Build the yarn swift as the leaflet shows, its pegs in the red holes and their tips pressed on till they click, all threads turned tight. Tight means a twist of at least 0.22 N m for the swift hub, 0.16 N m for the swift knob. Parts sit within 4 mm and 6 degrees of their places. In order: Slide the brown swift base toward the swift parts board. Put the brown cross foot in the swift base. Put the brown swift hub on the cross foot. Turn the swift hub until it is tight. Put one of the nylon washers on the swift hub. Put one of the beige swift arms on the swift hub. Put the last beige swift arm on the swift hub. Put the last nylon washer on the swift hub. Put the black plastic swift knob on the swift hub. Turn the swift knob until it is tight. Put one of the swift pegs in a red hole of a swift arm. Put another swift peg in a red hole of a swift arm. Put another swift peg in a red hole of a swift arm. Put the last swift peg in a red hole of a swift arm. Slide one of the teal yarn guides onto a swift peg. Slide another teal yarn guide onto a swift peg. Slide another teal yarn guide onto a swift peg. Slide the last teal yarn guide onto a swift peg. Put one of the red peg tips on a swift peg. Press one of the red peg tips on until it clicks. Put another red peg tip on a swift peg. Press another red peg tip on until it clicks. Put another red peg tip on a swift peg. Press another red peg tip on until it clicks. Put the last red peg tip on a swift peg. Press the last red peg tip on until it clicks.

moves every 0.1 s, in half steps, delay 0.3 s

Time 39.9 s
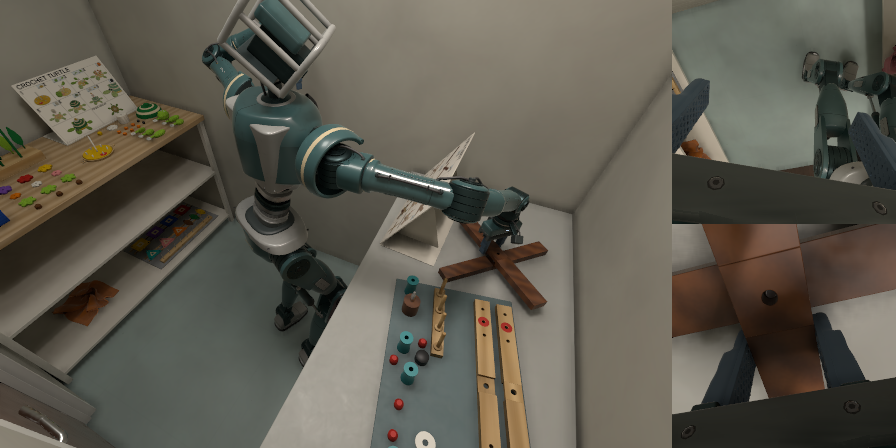C546 R625711424500600499404500471044e570621386 L455632570500600500561500421110e388611573

R500506500
R500504500
R500504500
R500506500
R500506500
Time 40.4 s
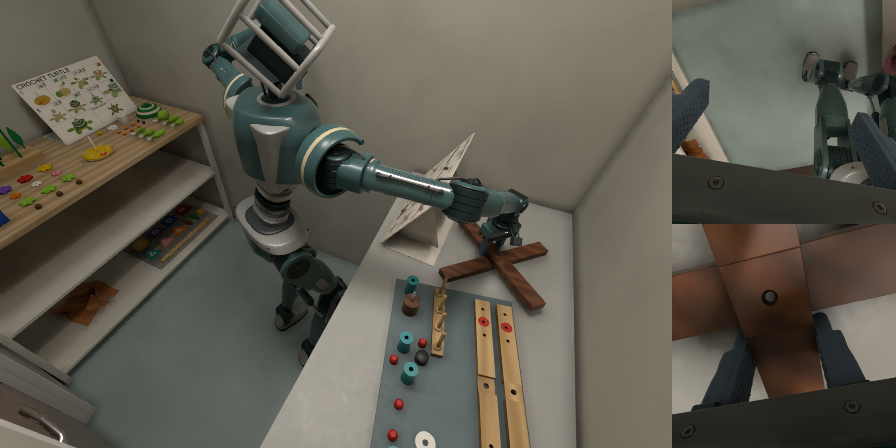C546 R625713424500600499404500471044e570622387 L455632570500600500561500421110e388611573

R500504500
R500504500
R500508500
R500498500
hold
